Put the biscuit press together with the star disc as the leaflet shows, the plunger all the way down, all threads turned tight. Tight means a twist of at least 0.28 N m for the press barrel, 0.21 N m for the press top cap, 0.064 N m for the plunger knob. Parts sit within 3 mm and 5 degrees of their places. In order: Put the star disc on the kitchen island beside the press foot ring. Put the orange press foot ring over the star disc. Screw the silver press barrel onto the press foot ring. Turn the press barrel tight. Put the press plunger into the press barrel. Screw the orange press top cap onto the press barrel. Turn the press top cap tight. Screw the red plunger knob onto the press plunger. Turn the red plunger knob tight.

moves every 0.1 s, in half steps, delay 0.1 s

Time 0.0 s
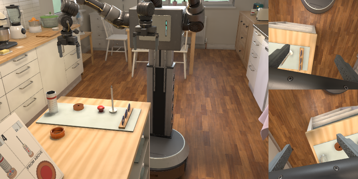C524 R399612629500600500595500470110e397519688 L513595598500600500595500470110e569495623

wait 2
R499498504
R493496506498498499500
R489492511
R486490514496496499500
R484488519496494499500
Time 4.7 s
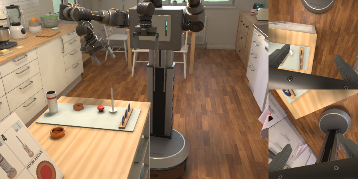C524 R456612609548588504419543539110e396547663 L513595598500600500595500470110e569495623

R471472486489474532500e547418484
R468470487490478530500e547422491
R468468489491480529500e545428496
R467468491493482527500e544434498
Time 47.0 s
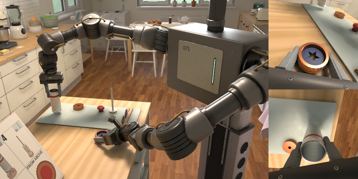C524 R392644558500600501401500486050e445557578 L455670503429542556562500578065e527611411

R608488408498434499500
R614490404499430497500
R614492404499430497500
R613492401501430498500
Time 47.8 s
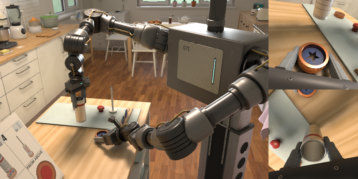C524 R433640523499600500448500415050e447550579 L455670503429542556562500578065e527611411

R609496406499434497500
R596500418501442498500
R576504434501454498500
R549508459501472498500
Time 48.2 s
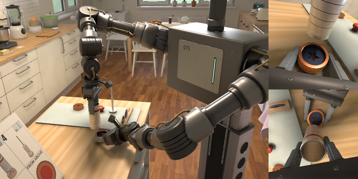C524 R452639506499600500485500401050e444545563 L456670503429542556562500578065e527611411

R525512480
R509514493
R507516494
R507514494
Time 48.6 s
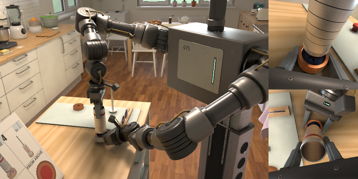C524 R456641502500600500494500400050e442546555 L456670503429542556562500578065e527611411

R506512496
hold
R501502498
hold
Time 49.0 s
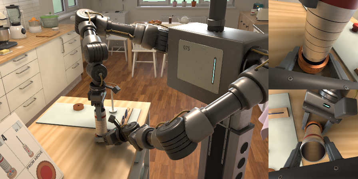C524 R457643502500600500494500400050e442547554 L456670503429542556562500578065e527611411

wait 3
R502500501
R502502501
R502506501
R502508501
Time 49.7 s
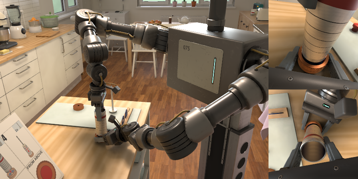C524 R457644502500600500494500400050e442548553 L456670503429542556562500578065e527611411

R502508501
R502506501
R502504501
hold
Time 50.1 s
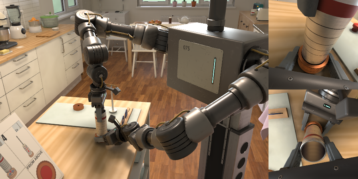C524 R458645502500600500494500400050e441549553 L456670503429542556562500578065e527611411

hold
hold
R500504500
R500506500500508500500
R500506500500544500500e500502496
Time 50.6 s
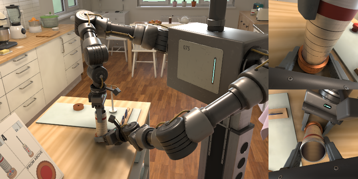C524 R458646502500600500494500400050e441549553 L456670503429542556562500578065e527611411

R500502500500586500500
R500502500500616500500
R500502500500624500500e499504502
R500502500500622500500
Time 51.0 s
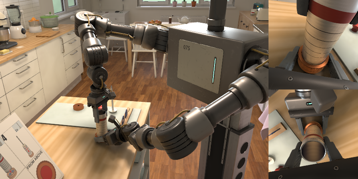C524 R458646502500600500442500418050e441550553 L456670503429542556562500578065e527611411

R500502500500624500500
R500502500500624500500e499504502
R500502500500624500500
R500502500499622502500
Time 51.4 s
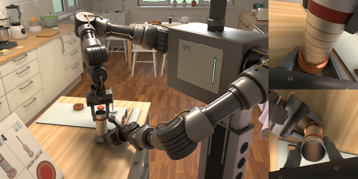C524 R458646501500600500401500485050e441551553 L456670503429542556562500578065e527611411

R502502501499624502500e500504500
R502502501500624500500
R500502500500624500500
R500502500500624500500e500502500
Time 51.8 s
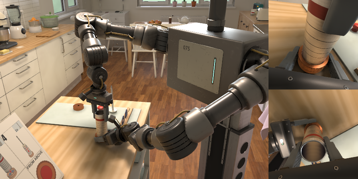C524 R458647501500600500420500560050e441551554 L456670503429542556562501578065e527611411

R502502501500622500500
R502502501502622501500
R502502501502622501500
R502502501500624500500e500504496
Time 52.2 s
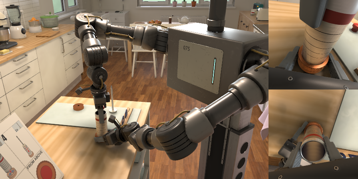C524 R458647501500600500487500599050e441552554 L456670503429542556562500578065e527611411

R502502501500624500500
R502502501500622500500
R500502500501624498500e501504498
R500502500501624498500
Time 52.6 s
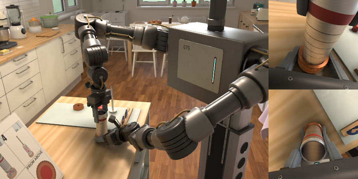C524 R458647502500600500563501578050e441553554 L456670503429542556562501578065e527611411

R500502500500624500500
R502502501502624501500
R500502500500622500500e500504494
R500502500500624500500
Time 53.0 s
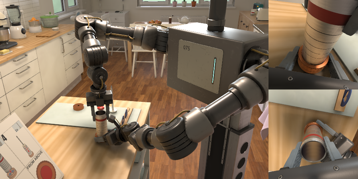C524 R458647502500600500600500509050e441554554 L456670503429542556562500578065e527611411

R500502500500620500500
R500502500500606500500e501502498
R500502500500586500500
R500502500500552500500
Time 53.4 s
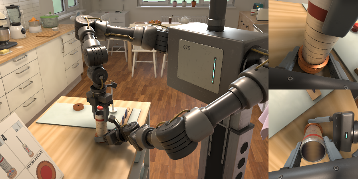C524 R458647502500600500580500440050e440554554 L456670503429542556562500578065e527611411

hold
hold
hold
R500500500
hold
hold
hold
R500500500500500500500
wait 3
R500500500500500500511
hold
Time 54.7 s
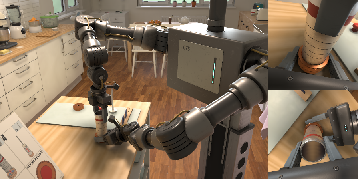C524 R458647502500600500569500428050e440554554 L456670503429542556562500578065e527611411

hold
hold
R500500500500490500500
R501500498500454500500
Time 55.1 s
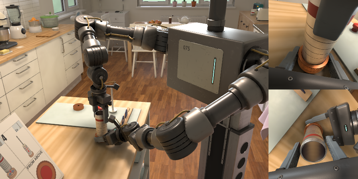C524 R458647502500600500569500428061e440554554 L456670503429542556562500578065e527611411

R501502498500414500500
R501502498500388500500e500496500
R500502500500384500500
R500500500500384500500
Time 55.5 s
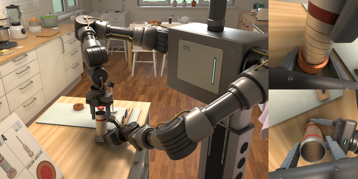C524 R458647502500600500597500474061e440554554 L456670503429542556562500578065e527611411

R500498500500384500500
R500498500500384500500e501494496
R500500500500384500500
R500500500500384500500
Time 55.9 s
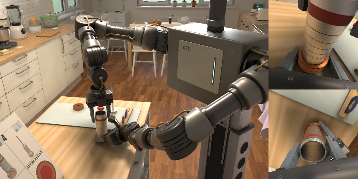C524 R458647502500600500588500547061e441554554 L456670503429542556562500578065e527611411

R502500501500382500500
R500500500500382500500e501494496
R501500498500382500500
R501500498500384500500
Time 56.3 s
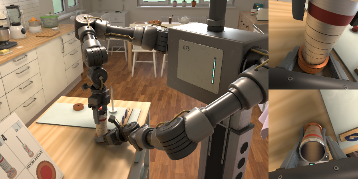C524 R458647502500600500531500595061e441553554 L456670503429542556562500578065e527611411

R502500501500384500500
R499500502500384500500e501496496
R500500500500384500500
R500500500500384500500
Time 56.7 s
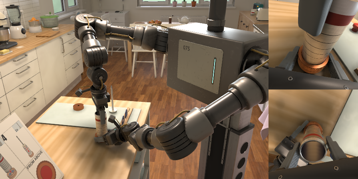C524 R458647502500600500457500590061e441553554 L456670503429542556562500578065e527611411

R500500500500382500500e501494498
R500500500500382500500
R500498500500386500500
R501498498500400500500
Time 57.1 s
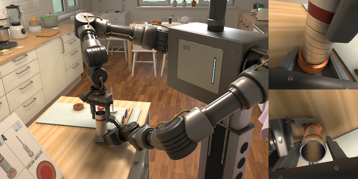C524 R458647502500600500407500536061e441552553 L456670503429542556562500578065e527611411

R500500500500420500500
R500500500500454500500
hold
hold
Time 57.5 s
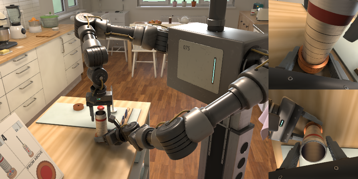C524 R458647502500600500400500491061e441552553 L456670503429542556562500578065e527611411

R500500500500500500495
hold
hold
R502500501500500500495
R502500501500500500495
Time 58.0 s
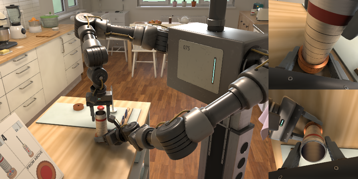C524 R458647502500600500400500490056e441552553 L456670503429542556562500578065e527611411

R500500500500500500495
R500500500500500500495
hold
R500500500500510500495e501494496
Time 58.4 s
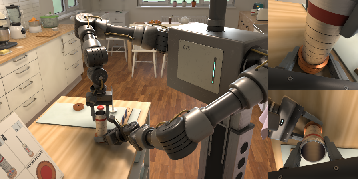C524 R458647502500600500400500490051e441552553 L456670503429542556562500578065e527611411

R501500498500546500500e501494498
R501500498500586500500
R501500498500612500500
R500500500500616500500
